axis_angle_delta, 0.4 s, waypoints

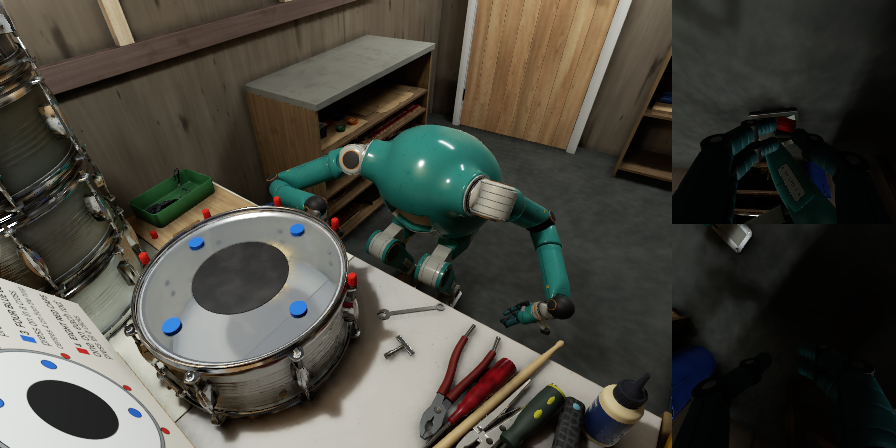R 407 -207 436, -2 -1 -100, 72 69 -2, 26, tips 0 -22 146, 12 21 146, -12 21 147. L 94 367 226, -11 -56 -82, 98 -18 0, 13, tips 0 16 145, 12 -16 146, -12 -12 145. Base. Camera 1049 503 1378, -55 -54 -64, -65 75 -7

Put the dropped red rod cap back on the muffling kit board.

right position: 0.0 0.0 0.0; gripper: 2.6; thumb: 0.0 0.0 0.0; index: 0.0 0.0 0.0; middle: 0.0 0.1 0.0
left position: 7.2 3.6 4.6; rotation: 0.91 -0.31 -0.29 14.7; gripper: 0.0; thumb: 0.0 -0.2 -0.1; index: 0.0 0.4 -0.1; middle: 0.0 0.0 0.0
